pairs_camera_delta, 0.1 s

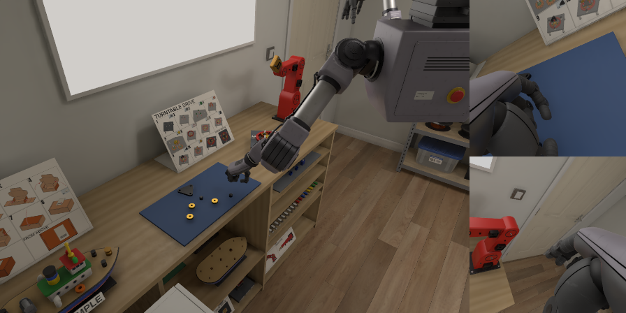R 518 -624 1415, 0 84 54, -1 -54 84, 96, tips 15 -12 123, 26 105 124, 5 106 125, -16 106 122, -40 102 103. L 11 112 1365, -1 84 55, 97 13 -19, 13, tips 15 -27 108, 23 -66 110, 5 -44 74, -11 -40 66, -27 -37 59. Base. Camera 891, 0 -84 -54

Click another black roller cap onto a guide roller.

R: position x=+0 y=+0 z=+0 | L: position x=-22 y=+27 z=-23 rotation rx=-0.1 ry=+0.3 rz=-0.5 grip=-1 thumb thumb_x=+0 thumb_y=+1 thumb_z=+0 index index_x=+0 index_y=+0 index_z=+0 middle middle_x=+0 middle_y=+0 middle_z=+0 ring ring_x=+0 ring_y=+0 ring_z=+0 little little_x=+0 little_y=+0 little_z=+0 | base forward=+0 left=+0 turn_left=+0.0
